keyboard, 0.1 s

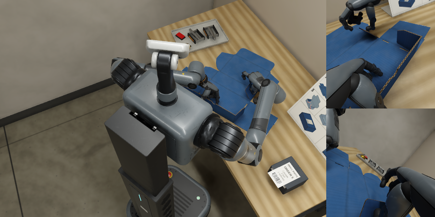R 380 1355 1010, -17 90 41, -34 -44 83, 31, tips 17 14 108, 27 78 109, 6 44 75, -13 40 67. L 171 1387 920, -14 90 -41, -86 -32 -39, 74, tips 16 21 117, 28 -96 126, 6 -44 75, -13 -40 66. Base. Camera 2219, -4 84 54, 100 5 0

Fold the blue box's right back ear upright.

R> a7 f9 w7 i1 e1 j1 x1 L> x15
